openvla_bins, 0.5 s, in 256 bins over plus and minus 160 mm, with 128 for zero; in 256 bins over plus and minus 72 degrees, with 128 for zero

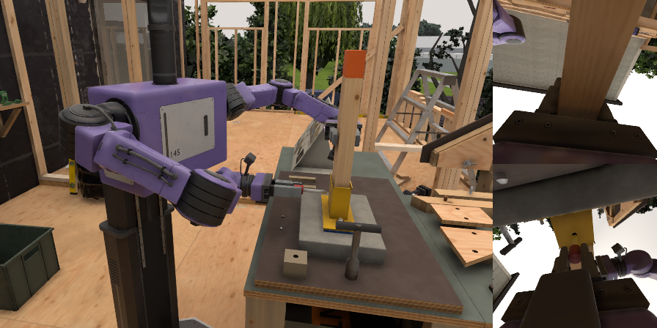R 140 71 915, 98 7 -17, 18 -33 93, 22. L 249 -62 828, -18 32 -93, 98 7 -17, 42. Base. Camera 504, 1 -94 -34

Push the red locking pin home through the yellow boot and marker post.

138 129 126 128 128 128 1 128 128 128 128 128 128 88 128 128 128
